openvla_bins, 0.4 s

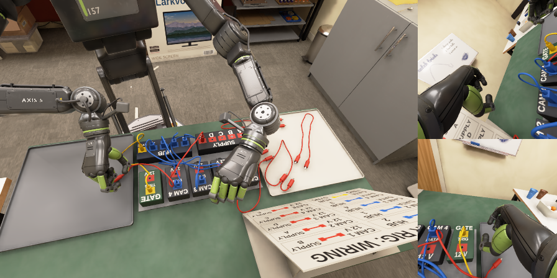R -233 114 535, 35 69 63, -17 71 -68, 14, tips 17 27 106, 18 67 108, 6 44 74, -10 40 66, -21 39 60. L 34 147 480, -16 91 39, 58 -23 78, 13, tips 17 -27 107, 17 -67 108, 6 -43 75, -10 -40 66, -21 -39 60. Base. Camera 625, 5 -56 -82

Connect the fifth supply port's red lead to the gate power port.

118 134 133 139 72 117 37 128 128 128 128 128 128 128 128 128 128 128 128 128 128 128 128 128 128 128 128 128 35 128 128 128 128 128 128 128 128 128 128 128 128 128 128 128 128 128 128
